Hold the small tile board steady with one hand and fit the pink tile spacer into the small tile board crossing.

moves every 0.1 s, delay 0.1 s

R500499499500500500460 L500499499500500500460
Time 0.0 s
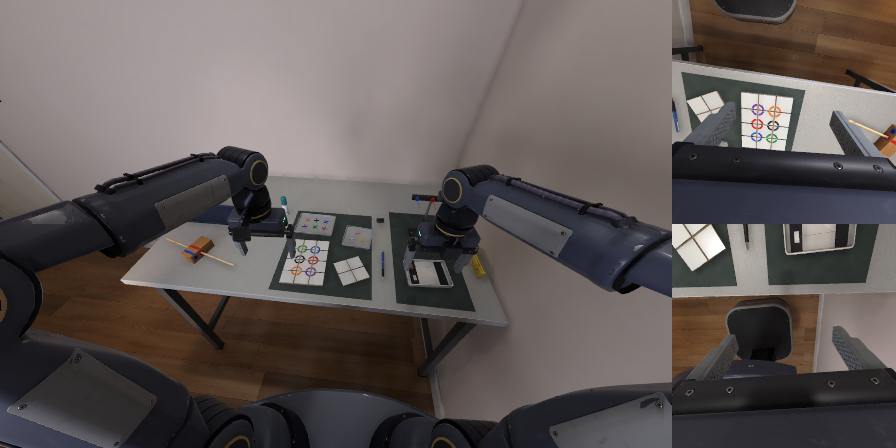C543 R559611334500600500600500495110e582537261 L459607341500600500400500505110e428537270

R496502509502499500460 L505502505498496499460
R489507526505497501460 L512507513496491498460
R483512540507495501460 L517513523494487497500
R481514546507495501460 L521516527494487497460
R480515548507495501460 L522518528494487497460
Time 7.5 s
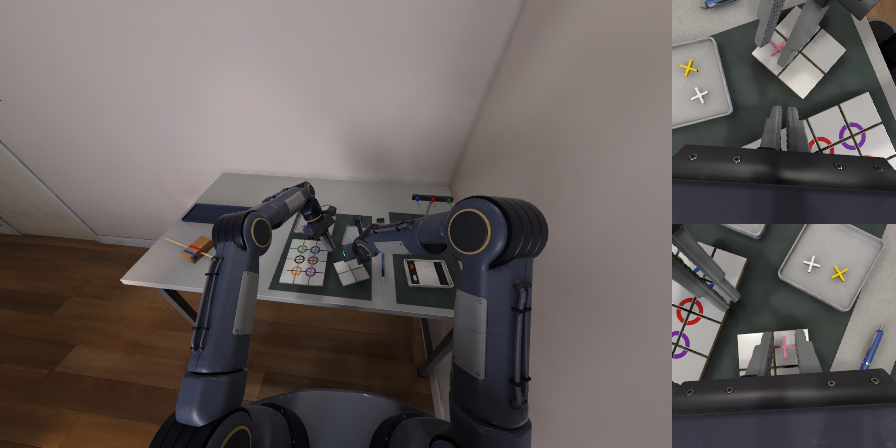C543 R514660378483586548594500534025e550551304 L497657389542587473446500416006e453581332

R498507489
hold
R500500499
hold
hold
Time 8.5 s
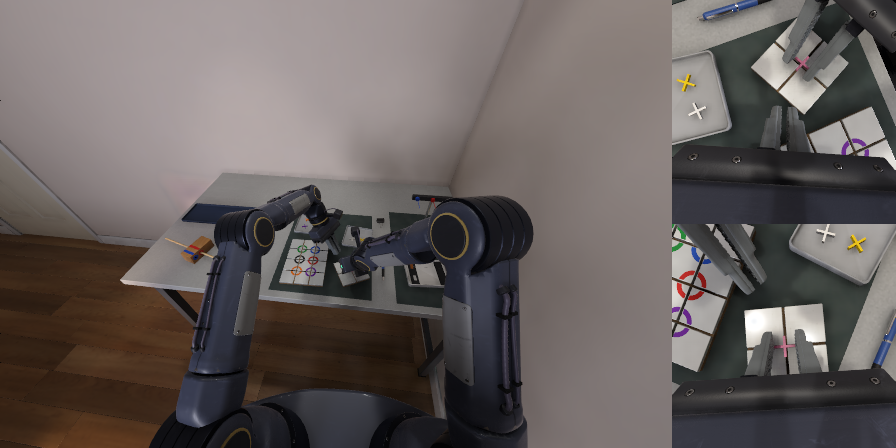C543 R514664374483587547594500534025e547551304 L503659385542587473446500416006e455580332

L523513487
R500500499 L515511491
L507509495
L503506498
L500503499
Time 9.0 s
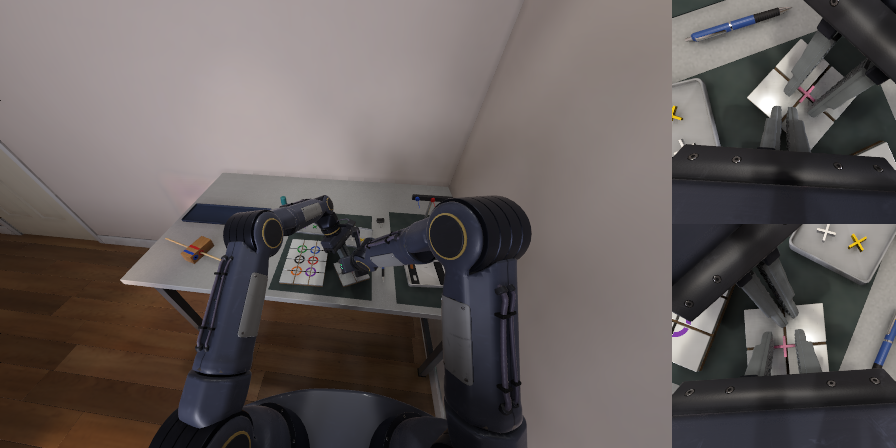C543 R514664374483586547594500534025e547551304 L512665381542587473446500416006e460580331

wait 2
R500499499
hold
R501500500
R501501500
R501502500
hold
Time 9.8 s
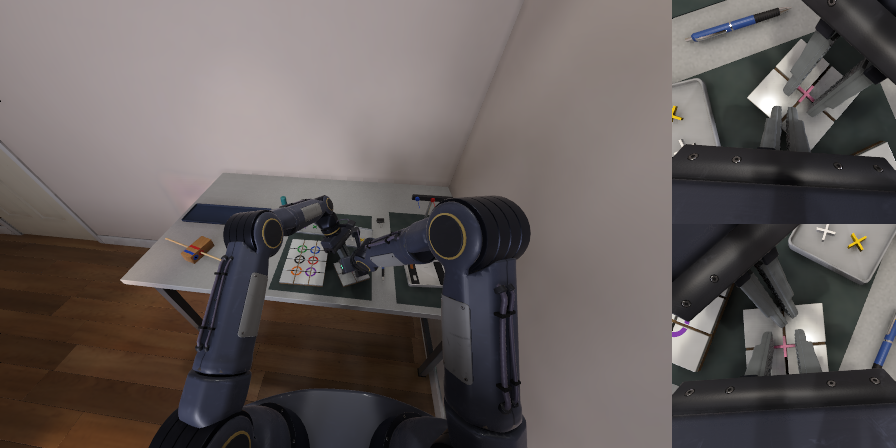C543 R514664374483586547594500534025e547551304 L512665381542587473446500416006e460580332

R500501499
hold
hold
R501500499
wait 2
R500500499
hold
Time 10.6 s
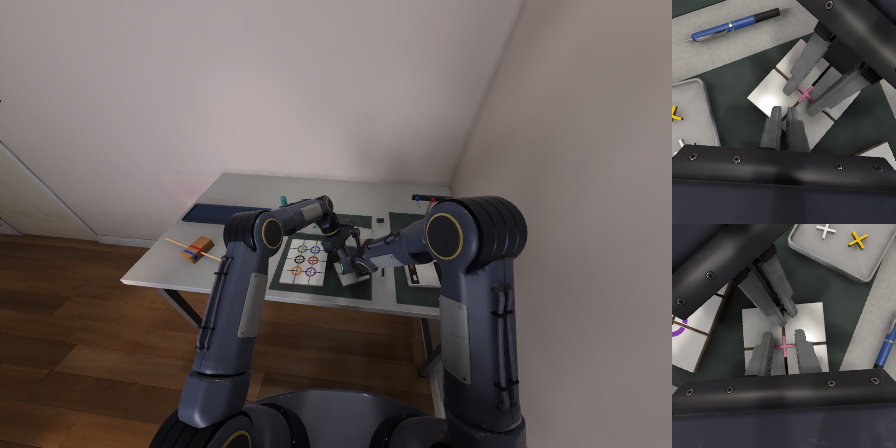C543 R514665374483586547594500534025e546551305 L512665381542587473446500416006e460580332

hold
R500499499
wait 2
R500499500
hold
R500499499
hold
R501499499
hold
R500500500
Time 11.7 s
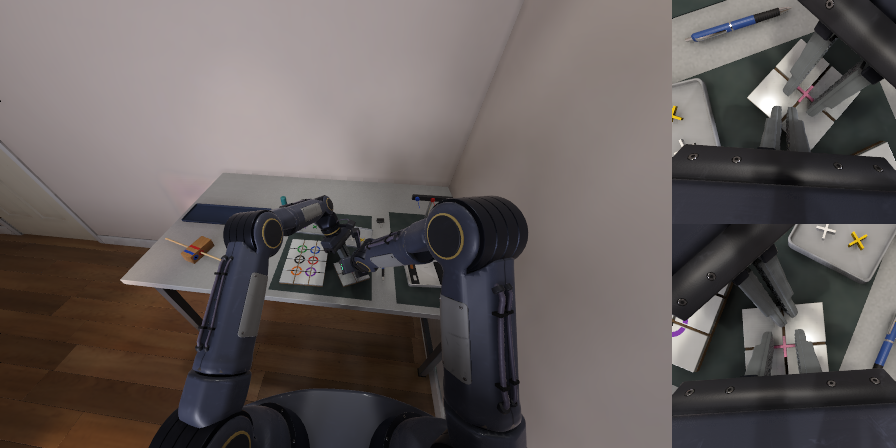C543 R514665374483586547594500534025e546551305 L512665381542587473446500416006e460580332

hold
R500500499
R500500499
hold
hold
hold
R500499499500500500505
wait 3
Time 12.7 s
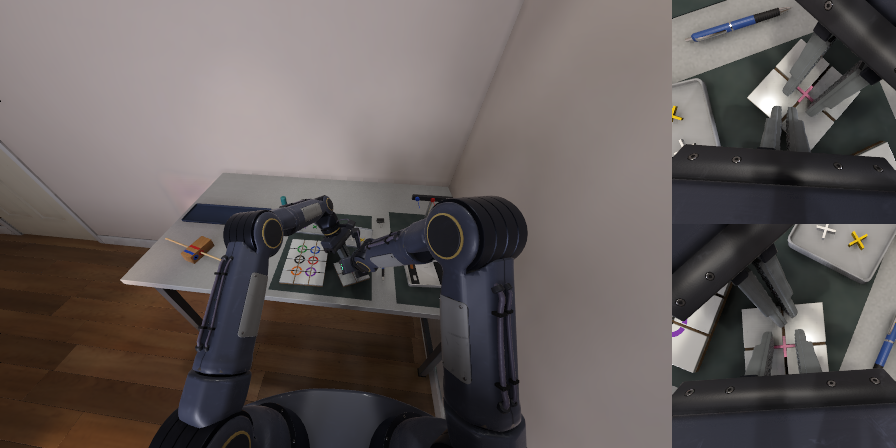C543 R514665374483587547594500534030e546552305 L512665381542587473446500416006e460580332

hold
R500500499
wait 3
R502489496500500500516 L498492502500500500539
R505477493 L496481506
R509469486 L492470512
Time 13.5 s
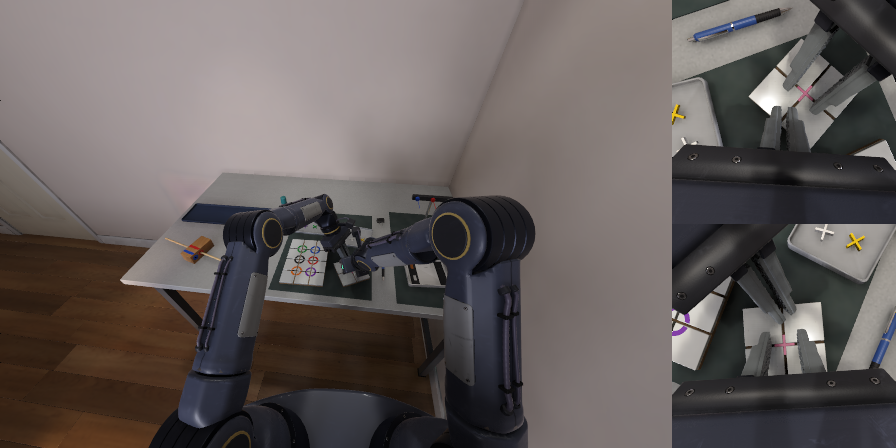C543 R515662373483587547594500534030e547551303 L512663382542587473446500416006e460580331

R512467481 L488466516
R512468481 L487467517
R510474484 L489473515
R506485490 L493485509
R502494496
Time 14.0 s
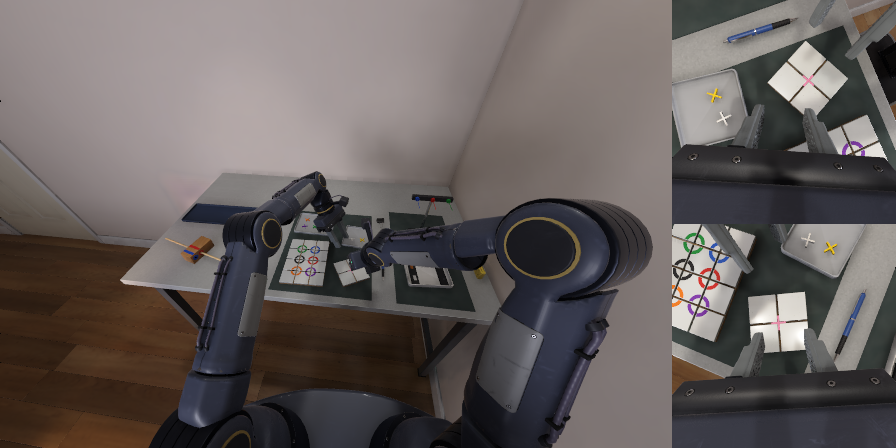C543 R520646365483586547594500534046e561541289 L506647390542587473446500416045e459581332

L500500499
R500500499
hold
hold
hold
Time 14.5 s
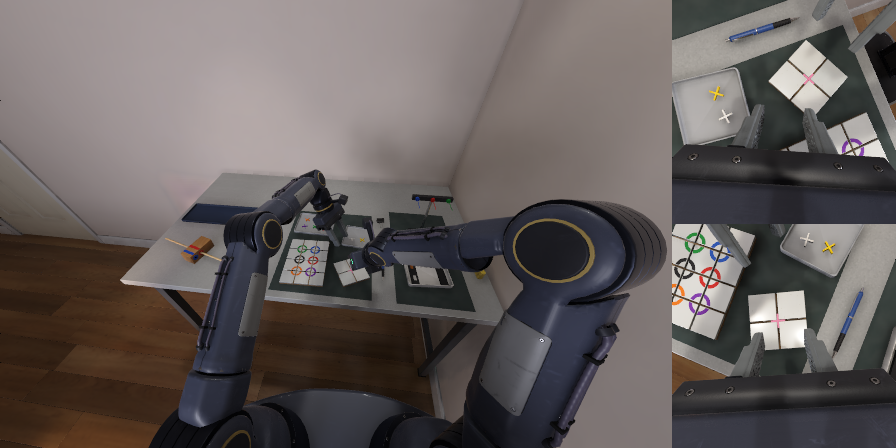C543 R520646365483587547594500534046e561541289 L506647390542587473446500416045e459581332

hold
hold
hold
hold
hold
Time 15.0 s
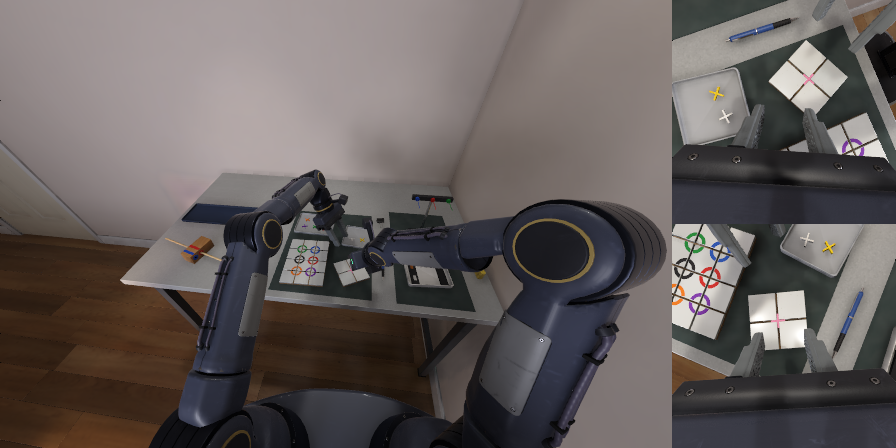C543 R520646365483587547594500534046e561541289 L506647390542587473446500416045e459581332

done
